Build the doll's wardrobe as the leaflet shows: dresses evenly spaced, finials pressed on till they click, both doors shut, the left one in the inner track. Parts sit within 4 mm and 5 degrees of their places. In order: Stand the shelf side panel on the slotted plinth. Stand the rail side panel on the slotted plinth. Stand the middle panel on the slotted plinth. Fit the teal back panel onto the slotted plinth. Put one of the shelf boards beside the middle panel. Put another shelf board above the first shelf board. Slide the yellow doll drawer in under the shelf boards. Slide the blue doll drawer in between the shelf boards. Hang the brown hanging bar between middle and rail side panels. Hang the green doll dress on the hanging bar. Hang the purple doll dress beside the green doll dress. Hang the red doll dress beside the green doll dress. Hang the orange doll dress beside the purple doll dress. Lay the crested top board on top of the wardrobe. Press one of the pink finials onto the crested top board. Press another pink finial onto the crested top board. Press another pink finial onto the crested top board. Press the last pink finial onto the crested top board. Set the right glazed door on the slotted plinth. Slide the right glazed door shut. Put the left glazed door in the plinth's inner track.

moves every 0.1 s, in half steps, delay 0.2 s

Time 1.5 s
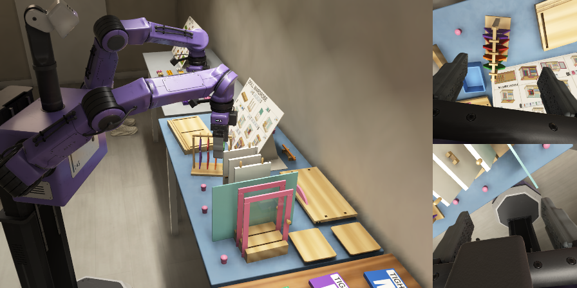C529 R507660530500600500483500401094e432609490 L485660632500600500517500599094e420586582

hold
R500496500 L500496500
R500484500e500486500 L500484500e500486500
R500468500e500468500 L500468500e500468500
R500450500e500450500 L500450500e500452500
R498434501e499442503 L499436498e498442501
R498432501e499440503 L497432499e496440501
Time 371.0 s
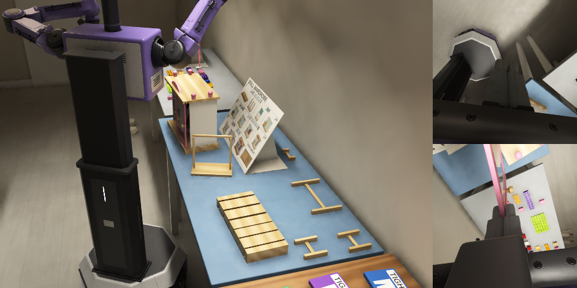C529 R480607749501600497400501498005e503565671 L355656759500600500571500571005e286607712

R336540540500490500500
R340552539498490501500
R350570542498488501500
R362590547499488503500
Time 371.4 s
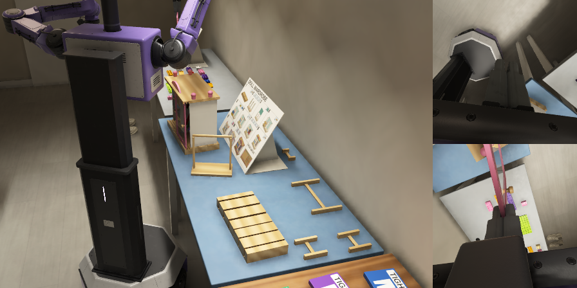C529 R454611755502600496400502492005e489564681 L355656759500600500571500571005e286607712

R386612551501488502500
R415630554501486502500
R450644557501486502500
R479654558500484500500
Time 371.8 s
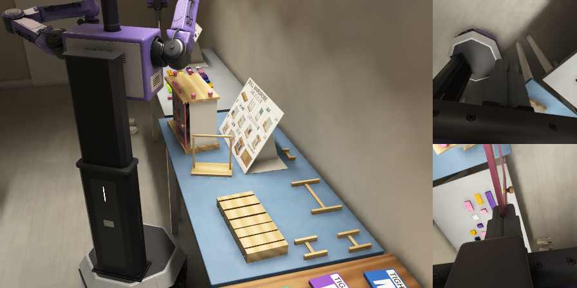C529 R432624762502600496401501486005e475569692 L355656759500600500571500571005e286607712

R504662556500484500500e493590559
R519664551498484501500
R528662539498482501500
R530656528498482501500
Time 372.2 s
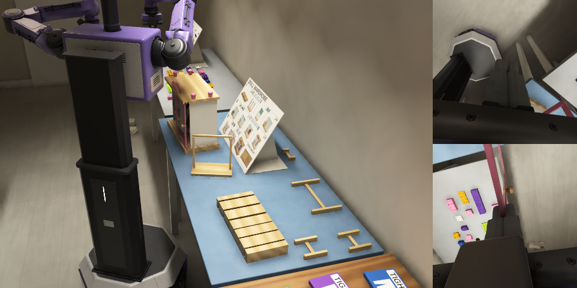C529 R426647770502600496402501478005e470581702 L355656759500600500571500571005e286607712

R529634511500484500500
R522608497500488500500
R518580485
R514560480
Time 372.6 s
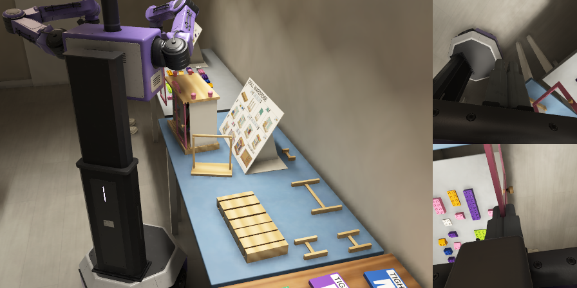C529 R429671776502600495405500469005e470595709 L355656759500600500571500571005e286607712

R509538484
hold
hold
hold
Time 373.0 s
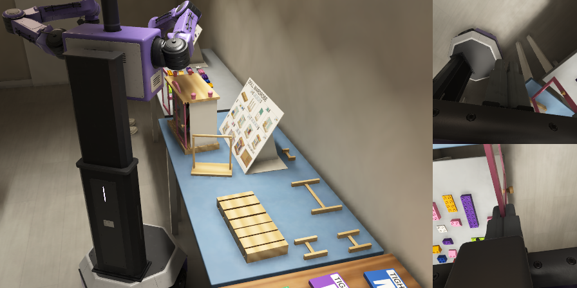C529 R432682774502600496406500466005e473598710 L355656759500600500571500571005e286607712

hold
R497500492
R497504486
R501506478
R506508473
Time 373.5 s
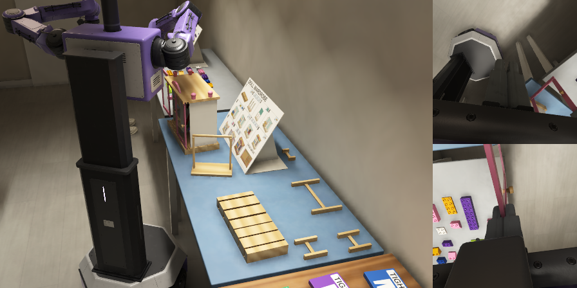C529 R432684773502600495406500466005e473598710 L355656759500600500571500571005e286607712

R509506470500500500500
R509504472
R508500474502500499500
R508496478504500501500
